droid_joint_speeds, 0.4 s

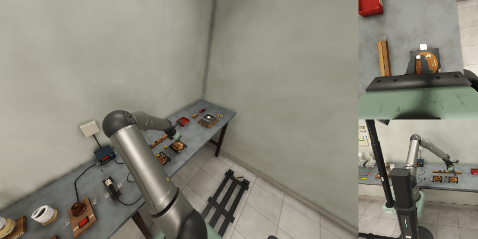R joints -5 49 -52 109 37 22 30, 451 -384 868, 3 -48 -88, -100 3 -5, 12. Torso joints 495. Base. Camera -7 86 1523, 55 -59 -58, -73 -68 0

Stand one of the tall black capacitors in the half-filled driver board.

[-0.02, 0.10, -0.01, -0.01, -0.03, -0.02, 0.03, 1.00, 0.000, 0.000, 0.000, 0.000]
